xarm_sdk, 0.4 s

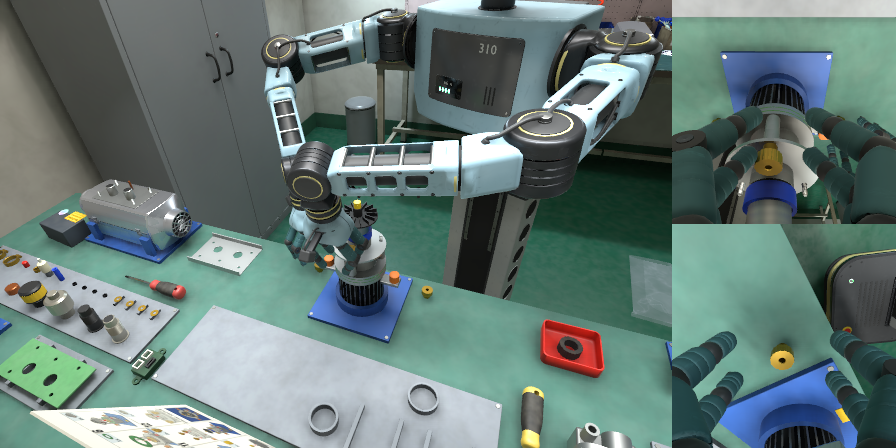R 424 -185 57, 1 8 -100, -99 10 0, 70, tips 19 -44 131, 19 43 131, -19 43 131, -19 -43 131. L 495 -2 193, -20 -8 -98, 40 -91 -1, 32, tips 18 24 131, 19 -24 131, -19 -30 132, -19 24 131. Base. Camera 825 423 693, -49 -62 -61, -75 66 -8
right.set_servo_cartesian([424.1, -185.5, 56.7, -179.9, 4.7, -95.9])
right.set_gripper_position(534)
right.move_thumb(18.5, -43.6, 130.7)
right.move_index(18.6, 42.8, 130.6)
right.move_middle(-18.6, 43.0, 130.9)
right.move_ring(-18.6, -42.7, 130.7)
left.set_servo_cartesian([494.7, -2.1, 193.5, -179.7, 12.2, 23.9])
left.set_gripper_position(241)
left.move_thumb(18.4, 23.8, 130.9)
left.move_index(18.6, -24.1, 131.3)
left.move_middle(-18.6, -30.5, 131.8)
left.move_ring(-18.6, 23.7, 130.8)
base.move(0.0, 0.0, 0.0)

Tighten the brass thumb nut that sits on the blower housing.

right.set_servo_cartesian([425.0, -183.9, 56.5, -179.9, 4.7, -95.9])
right.set_gripper_position(536)
right.move_thumb(18.5, -43.4, 130.7)
right.move_index(18.6, 43.1, 130.6)
right.move_middle(-18.6, 43.7, 130.4)
right.move_ring(-18.6, -43.0, 130.7)
left.set_servo_cartesian([475.3, 10.1, 191.5, -180.1, 12.1, 35.7])
left.set_gripper_position(242)
left.move_thumb(18.4, 24.5, 131.0)
left.move_index(18.6, -23.7, 131.4)
left.move_middle(-18.6, -23.3, 131.1)
left.move_ring(-18.6, 23.5, 130.7)
base.move(0.1, 0.0, 0.0)
